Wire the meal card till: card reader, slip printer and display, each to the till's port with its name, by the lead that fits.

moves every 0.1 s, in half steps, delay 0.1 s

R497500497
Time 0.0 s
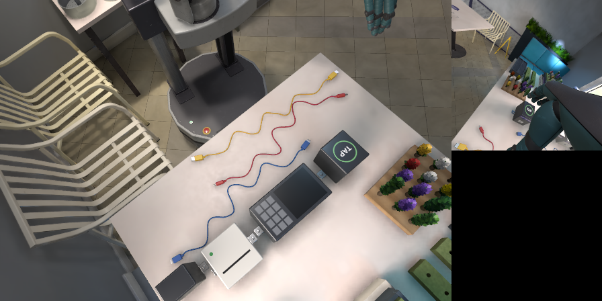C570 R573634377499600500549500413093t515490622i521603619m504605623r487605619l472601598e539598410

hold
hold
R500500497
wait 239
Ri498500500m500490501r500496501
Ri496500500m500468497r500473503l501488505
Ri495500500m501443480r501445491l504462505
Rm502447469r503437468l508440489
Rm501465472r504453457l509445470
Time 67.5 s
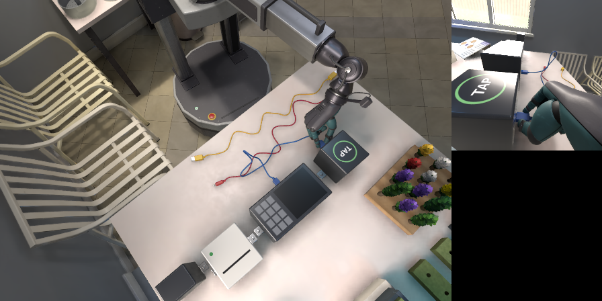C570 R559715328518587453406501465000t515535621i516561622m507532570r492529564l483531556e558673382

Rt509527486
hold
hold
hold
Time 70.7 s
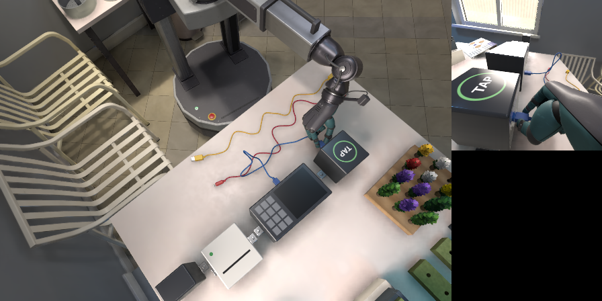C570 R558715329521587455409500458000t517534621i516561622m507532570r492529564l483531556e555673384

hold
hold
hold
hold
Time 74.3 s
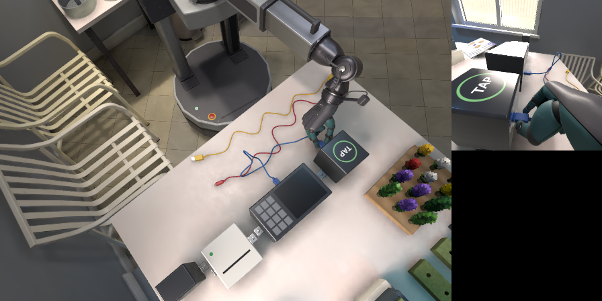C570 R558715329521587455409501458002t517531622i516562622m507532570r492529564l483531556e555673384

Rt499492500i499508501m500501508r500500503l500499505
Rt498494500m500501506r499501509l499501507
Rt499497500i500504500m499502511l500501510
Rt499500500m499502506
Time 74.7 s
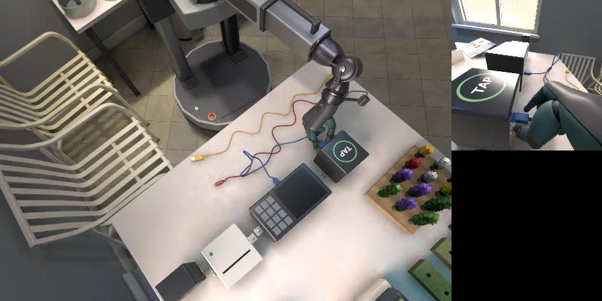C570 R558715329521587455409500458012t516524622i515570623m507533576r492529570l482530562e555673384

Rm499502506r500501503l500501504
Rm500501503r500501503l500502504
Rm500501503r500501503l500501502
Rm500501503l500501502
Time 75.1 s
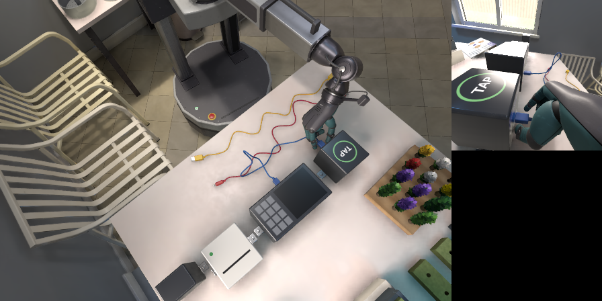C570 R558715329521587455409500458013t515524622i515570623m506535583r491530576l482532568e555673384

Rm500501503l500500502
R498492501
R495480504
R489468512
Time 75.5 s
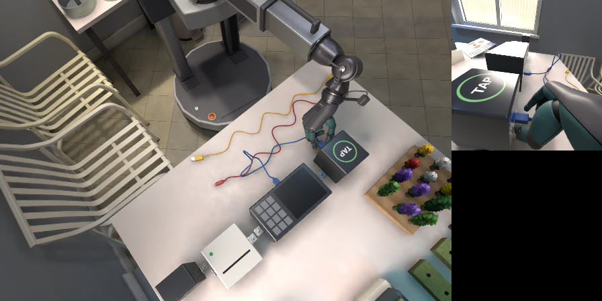C570 R558714329521587455409501458014t515525622i515570623m506536586r491531578l482532570e554671385

R482458519
R479456525
R476460527
R479466525
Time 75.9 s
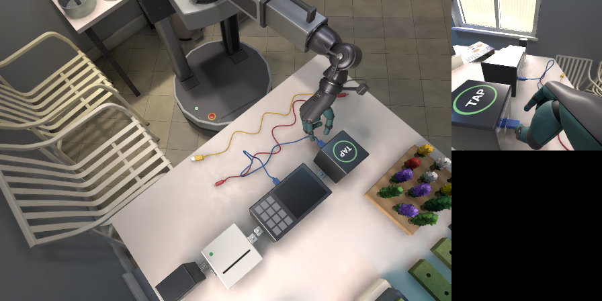C570 R554705334521587455409501458014t515525622i515570623m506536586r491531578l482532570e550663390

R484476518
R492488509
R496496501
hold
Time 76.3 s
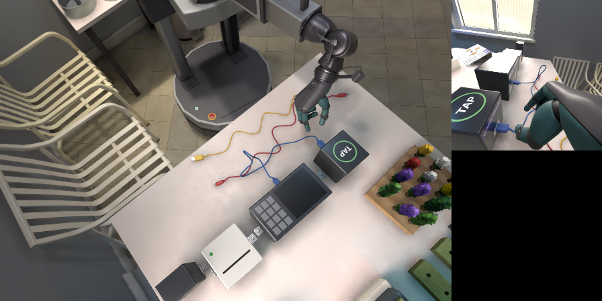C570 R551701338521587455409501458014t515525622i515570623m506536586r491531578l482532570e548661393

hold
hold
hold
hold
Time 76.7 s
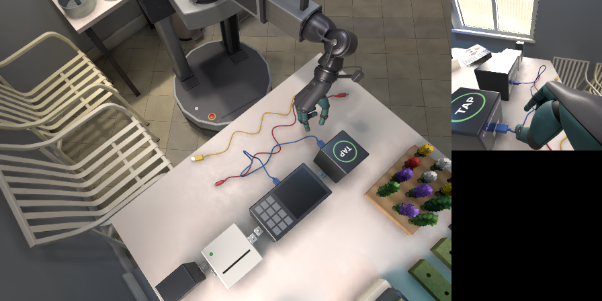C570 R551701337521587455409501458014t515525622i515570623m506536586r491531578l482532570e548661393

hold
hold
hold
hold
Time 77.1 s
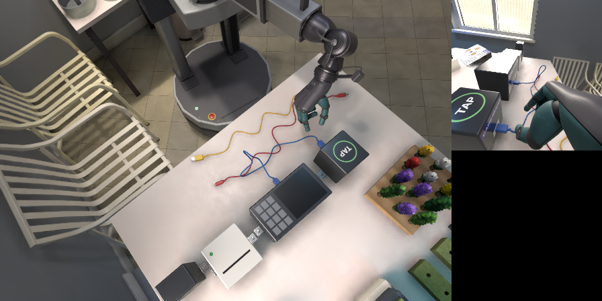C570 R551701337521587455409501458014t515525622i515570623m506536586r491531578l482532570e548661393

hold
hold
hold
hold
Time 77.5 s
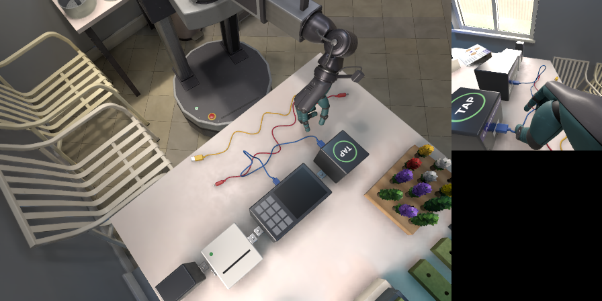C570 R551701337521587455409501458014t515525622i515570623m506536586r491531578l482532570e548661393

hold
hold
hold
hold
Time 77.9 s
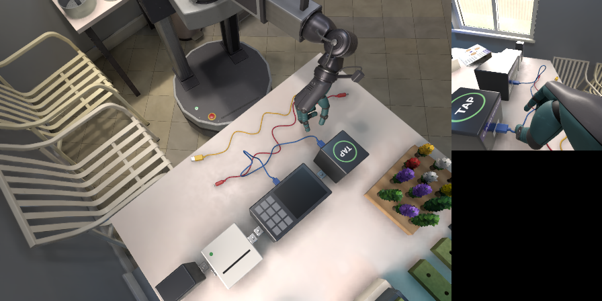C570 R551701337521587455409501458014t515525622i515570623m506536586r491531578l482532570e548661393

hold
hold
hold
hold
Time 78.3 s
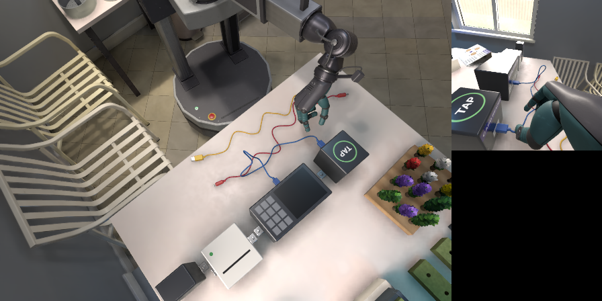C570 R551701337521587455409501458014t515525622i515570623m506536586r491531578l482532570e548661393

hold
hold
hold
hold
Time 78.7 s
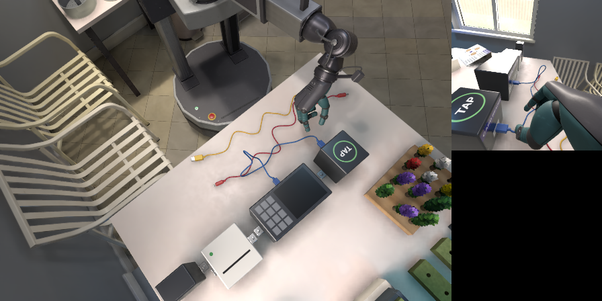C570 R551701337521587455409501458014t515525622i515570623m506536586r491531578l482532570e548661393

hold
hold
hold
hold
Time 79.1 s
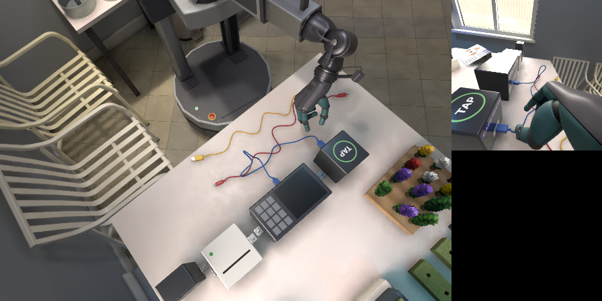C570 R551701337521587455409501458014t515525622i515570623m506536586r491531578l482532570e548661393

hold
hold
hold
hold
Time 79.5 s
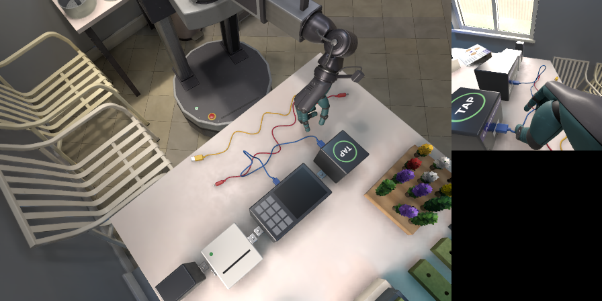C570 R551701337521587455409501458014t515525622i515570623m506536586r491531578l482532570e548661393

hold
hold
hold
hold
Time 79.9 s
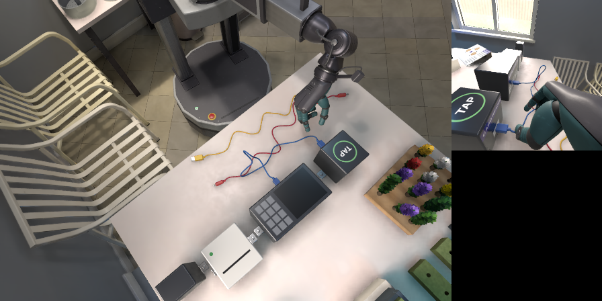C570 R551701337521587455409501458014t515525622i515570623m506536586r491531578l482532570e548661393

hold
hold
hold
hold
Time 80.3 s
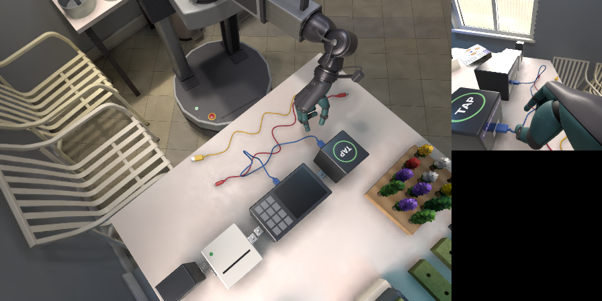C570 R551701337521587455409501458014t515525622i515570623m506536586r491531578l482532570e548661393

hold
hold
hold
hold
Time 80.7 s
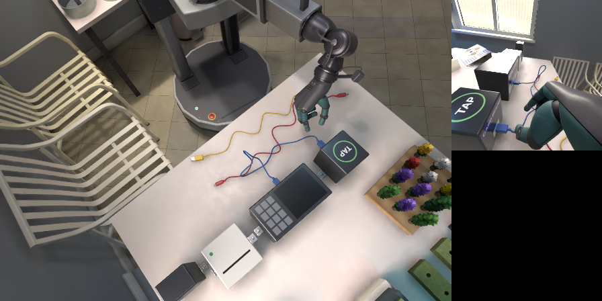C570 R551701337521587455409501458014t515525622i515570623m506536586r491531578l482532570e548661393

hold
hold
Rt500498500i500502500
R486502496504494505500
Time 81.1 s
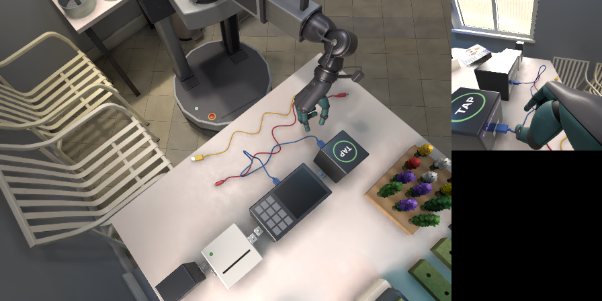C570 R551701337521587455409501458014t515525622i515570623m506536586r491531578l482532570e548661393

R471504493507488512500
R458504490511484520500
R453506489513482523500
R449508487513480526500
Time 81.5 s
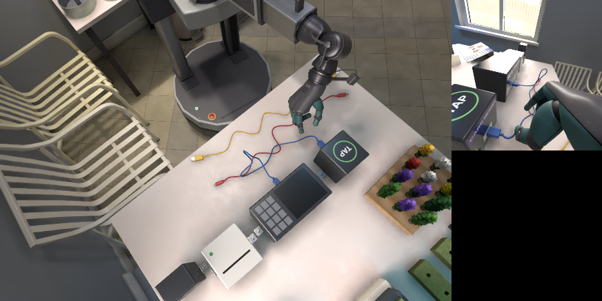C570 R544701336516591462414494449016t515523622i515572623m506536586r491531578l482532570e541661391

R446508487513480526500
R446508487513480526500
R447508489513478526500
R447508489514480527500
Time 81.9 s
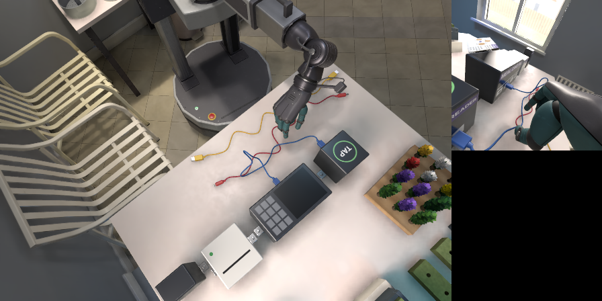C570 R532703334502596474426484435016t515523622i515572623m506536586r491531578l482532570e533662388

R447508489514480527500
R446508487513480526500
R447508489513478526500
R447508489513478526500
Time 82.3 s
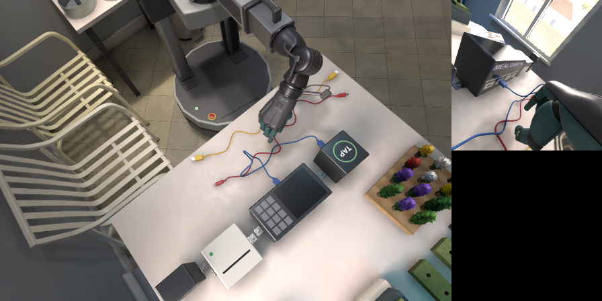C570 R519705332486598483441478422016t515523622i515572623m506536586r491531578l482532570e525664385

R447510489513480526500
R447510489514480527500
R447510489514480527500
R447510489513480526500
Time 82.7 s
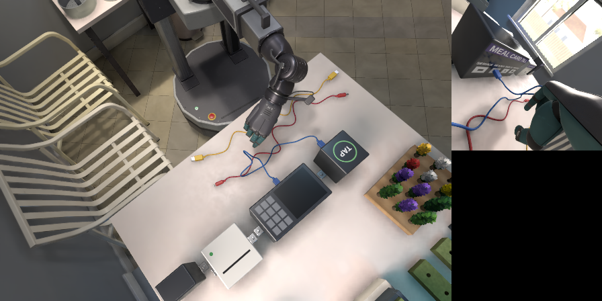C570 R507707330468594490460477411016t515523622i515572623m506536586r491531578l482532570e518667383

R448510490513478526500
R448510490513478526500
R448510490513480526500
R447510489513480526500
